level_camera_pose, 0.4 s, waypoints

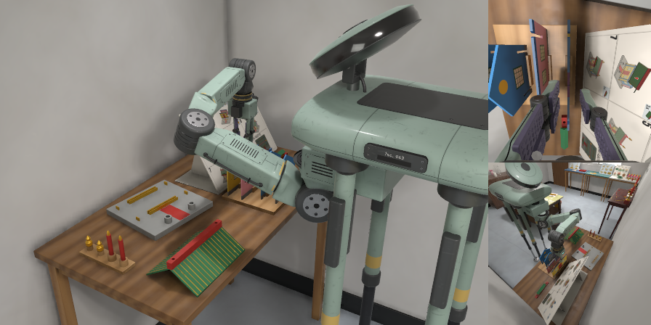R -13 716 1566, 0 100 0, -85 0 52, 28. Base. Camera 893, -1 45 89, 100 1 0
R497679641500600500415500552028 B500500500

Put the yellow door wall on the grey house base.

R497697641500600500415500552016
